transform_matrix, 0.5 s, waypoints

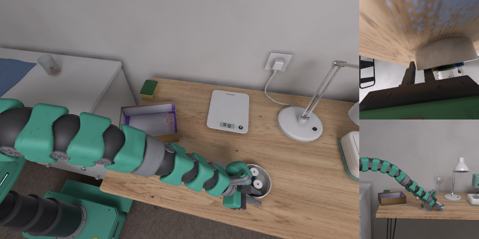R 884 223 30, 81 3 -59, -3 100 0, 20. Camera 708 48 664, -18 55 -82, 97 23 -5
matrix: -0.585 -0.035 0.810 0.884 -0.021 0.999 0.028 0.223 -0.810 0.000 -0.586 0.030; gripper: 0.020

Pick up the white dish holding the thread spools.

matrix: -0.587 -0.035 0.809 0.884 -0.021 0.999 0.028 0.223 -0.810 -0.001 -0.587 0.031; gripper: 0.000
